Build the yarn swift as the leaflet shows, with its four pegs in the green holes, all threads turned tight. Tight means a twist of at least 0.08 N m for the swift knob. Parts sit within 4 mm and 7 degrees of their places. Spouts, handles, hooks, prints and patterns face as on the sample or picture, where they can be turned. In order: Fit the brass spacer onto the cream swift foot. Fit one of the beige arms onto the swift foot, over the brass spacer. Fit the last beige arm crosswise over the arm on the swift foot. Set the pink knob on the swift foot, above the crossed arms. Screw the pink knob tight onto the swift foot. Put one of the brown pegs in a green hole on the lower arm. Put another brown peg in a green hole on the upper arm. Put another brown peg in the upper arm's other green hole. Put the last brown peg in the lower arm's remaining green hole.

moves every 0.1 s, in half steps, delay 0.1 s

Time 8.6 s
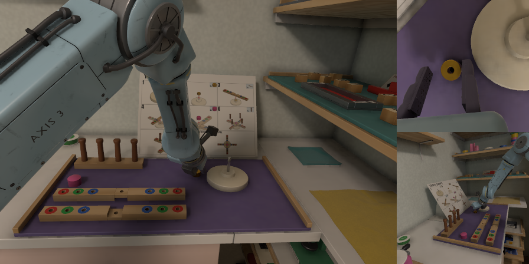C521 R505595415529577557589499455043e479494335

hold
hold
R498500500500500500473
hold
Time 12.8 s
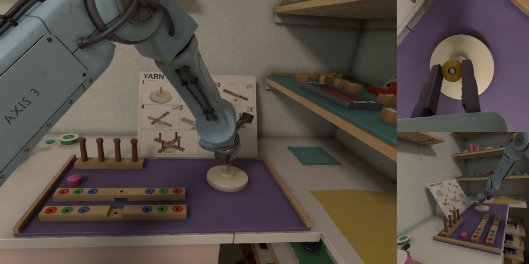C521 R527581410534577554585499447027e472487334

R500510500
R500510498
R500512500
R500512500
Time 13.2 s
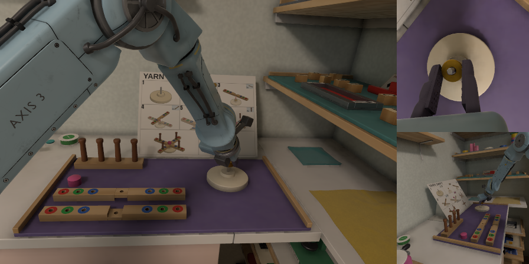C521 R527584410534577554585499447027e475489333

R500510500
R500510500
R500512500
R500512500
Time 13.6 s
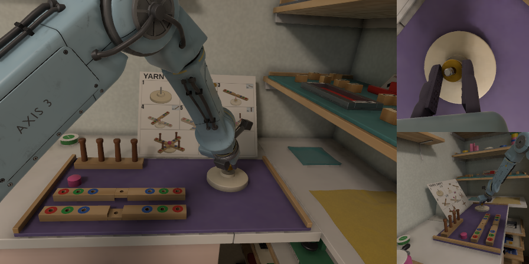C521 R527586410534577554585499447027e477491333

R500510500
R500510500
R500508500
R500506500
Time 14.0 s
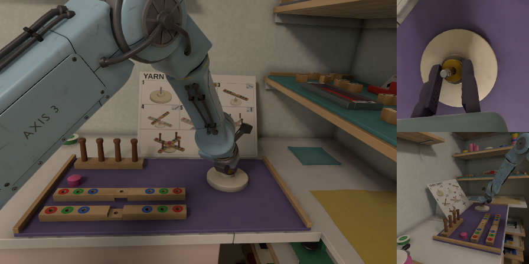C521 R527589410534577554585499447027e479492333

hold
hold
R500500500
hold
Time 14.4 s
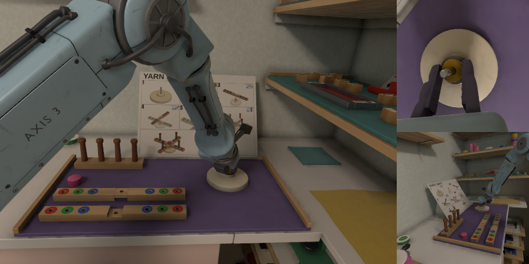C521 R527589410534577554585499447027e479492332

hold
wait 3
R500500500500500500516
hold
hold
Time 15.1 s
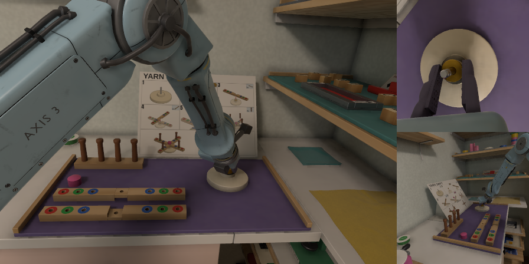C521 R527589410534577554585499447031e479492333

hold
hold
hold
R499494494
R497480483
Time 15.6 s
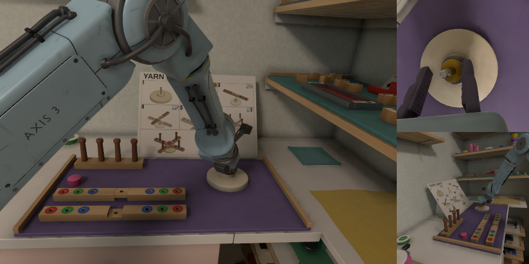C521 R527588409534577554585499448043e479491332

R491468472500502500500
R480462468500504500500
R468462465500512500500
R460470466498524502500
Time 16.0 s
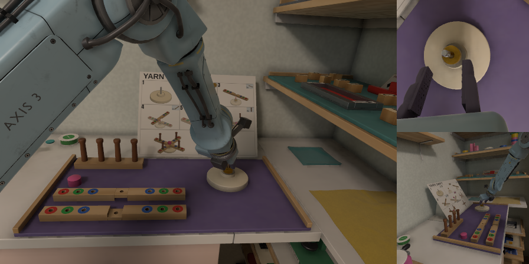C521 R523581402537577553583499444043e474483327

R453478467498532502500
R449484466498536502500
R448486462498538502500
R442488465500538502500
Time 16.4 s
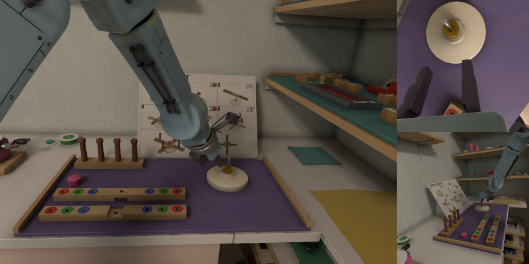C521 R512576395548578540566499425043e454475331

R442492465500540502503
R442496463498540502503
R439498466498538502500
R440498464498538502500
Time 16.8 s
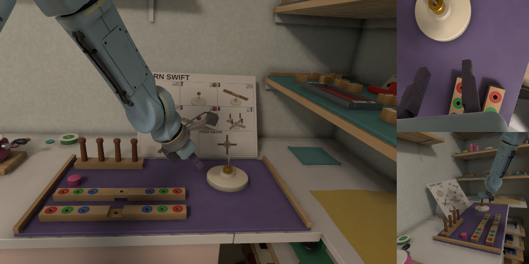C521 R499575387556579525541499409046e440471332

R440500464498538502500
R439502468499538504500
R437502468500532502500e473490491
R431502465500524502500
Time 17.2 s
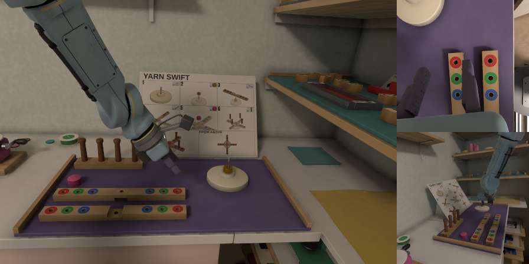C521 R486574379560580508515499401046e433469330

R422504461500514502500
R410506459
R403512455
R401516455
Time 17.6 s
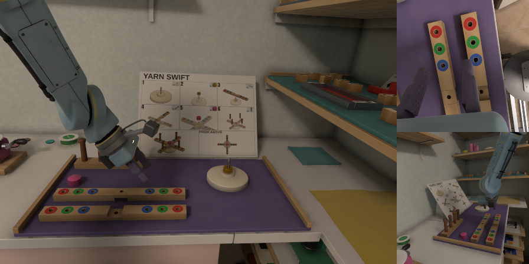C521 R467576370560580505509500400046e423466325

R408520458
R423526465
R451530477498502502500
R478532488
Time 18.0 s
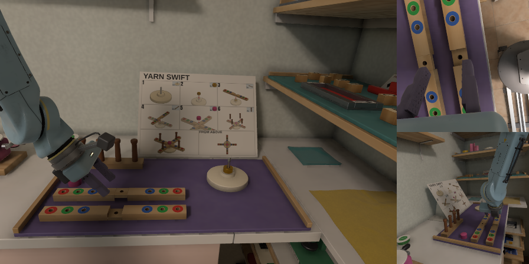C521 R452580363560580505509499400046e417465324

R497526495
hold
hold
hold
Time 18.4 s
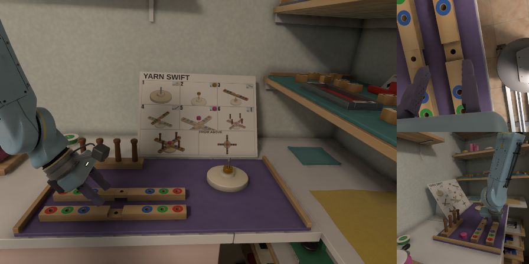C521 R451584361560580504508499400046e415468328

R502516500
R506532501500498500500e502520535
R508542501e502526543
R510544502e496530544
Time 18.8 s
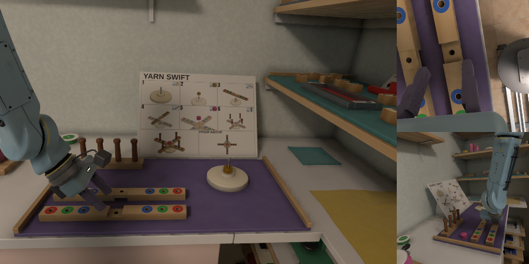C521 R452588362560580504509499400046e414470332

R506536503e483528535
R503522505e475520526
R501510504e481510513
R500504502
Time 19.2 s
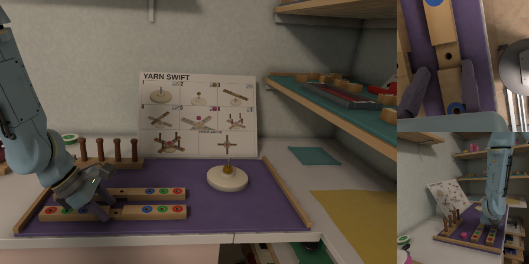C521 R453595363560580504509499400046e411476340

hold
R500498500500500500472
hold
R500500500
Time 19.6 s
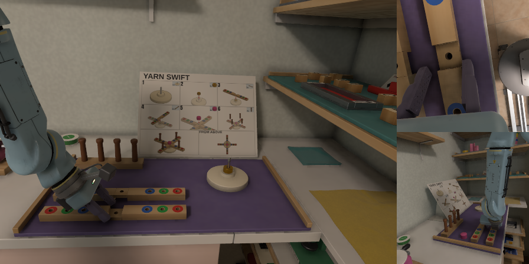C521 R453595363560580504509499400041e411476340

hold
hold
hold
hold
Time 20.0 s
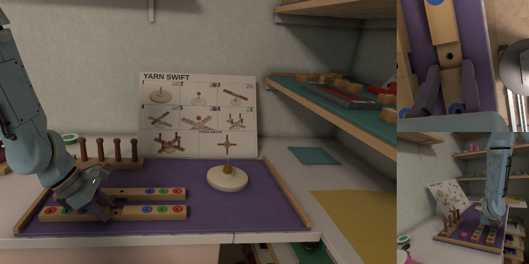C521 R453595363560580505509499400029e411476340

hold
R502486500
R509470506
R529460518
R549460532500498500500
